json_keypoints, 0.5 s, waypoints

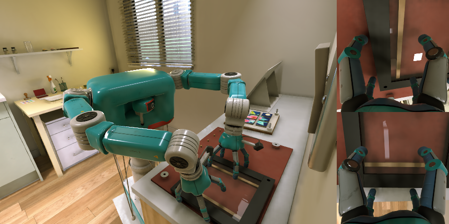R 610 -50 43, -8 33 -94, 85 -47 -24, 120, tips 0 -67 123, 66 0 123, 0 66 123, -66 0 123. L 568 122 36, 3 -16 -99, 85 -52 11, 120, tips 0 67 123, 66 0 123, 0 -67 123, -67 0 123. Base. Camera 889 -309 472, -79 48 -38, 54 83 -8
{"right": {"points": [619.7, -90.0, 156.2, 550.2, -17.2, 60.4, 668.8, -83.4, 26.4], "thumb": [0.0, -66.9, 123.3], "index": [66.4, 0.0, 123.4], "middle": [0.0, 66.5, 123.4], "ring": [-66.4, 0.0, 123.4]}, "left": {"points": [563.8, 141.5, 154.5, 627.4, 86.1, 44.0, 508.2, 158.4, 28.2], "thumb": [0.0, 67.2, 123.2], "index": [66.5, 0.0, 123.3], "middle": [0.0, -66.5, 123.2], "ring": [-66.6, 0.0, 123.0]}, "base": [0.0, 0.0, 0.000]}

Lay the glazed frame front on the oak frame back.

{"right": {"points": [616.0, -77.1, 154.5, 546.4, -4.2, 58.7, 665.3, -70.6, 24.7], "thumb": [0.0, -67.1, 123.0], "index": [66.3, 0.0, 123.5], "middle": [0.0, 66.4, 123.5], "ring": [-66.3, 0.0, 123.5]}, "left": {"points": [566.7, 128.0, 152.8, 630.5, 72.4, 42.4, 511.1, 144.8, 26.5], "thumb": [0.0, 66.6, 123.1], "index": [66.8, 0.0, 123.2], "middle": [0.0, -66.8, 123.1], "ring": [-66.9, 0.0, 122.9]}, "base": [0.2, 0.0, 0.000]}
